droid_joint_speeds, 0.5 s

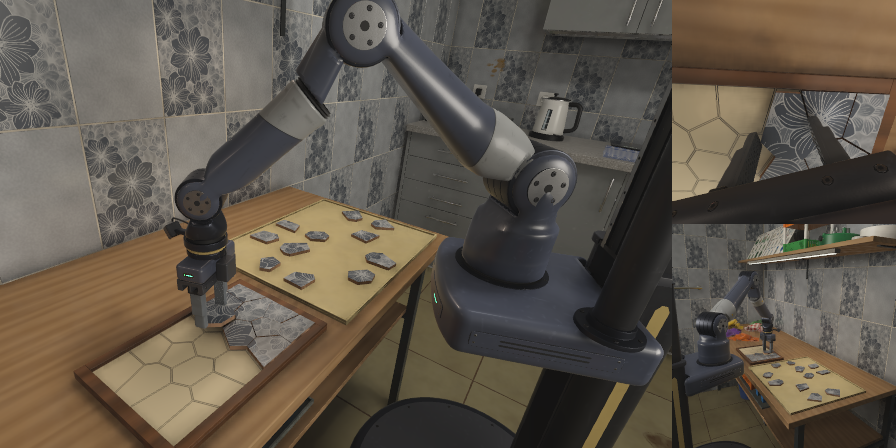R joints -16 62 71 0 47 19, 569 147 38, -1 -1 -100, -5 -100 1, 56. Torso joints 525. Base. Camera 277 659 479, 14 -90 -41, -98 -19 8

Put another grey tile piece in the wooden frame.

[0.01, 0.02, 0.00, 0.00, -0.02, -0.01, 0.54, 0.000, 0.000, 0.000, 0.000]
